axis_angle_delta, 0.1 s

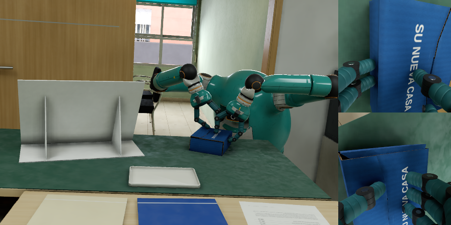R 503 97 82, -17 46 -87, -31 81 50, 25, tips 0 -20 144, 12 22 146, -12 22 147. L 530 175 61, 15 -38 -91, 33 -85 41, 46, tips 0 31 146, 12 -31 147, -12 -31 147. Base. Camera 1769 898 447, -76 -62 -21, -64 77 6

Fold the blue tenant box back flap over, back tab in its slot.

right position: 0.1 -0.2 0.0; rotation: 0.24 0.86 0.44 0.3; gripper: 3.2; thumb: 0.0 -0.8 0.3; index: 0.0 0.0 0.0; middle: 0.0 0.1 0.0
left position: -0.1 0.2 0.5; rotation: -0.88 -0.30 -0.36 0.2; gripper: 4.3; thumb: 0.0 0.0 0.0; index: 0.0 0.2 0.0; middle: 0.0 0.4 -0.1
base: 0.0 0.0 0.0
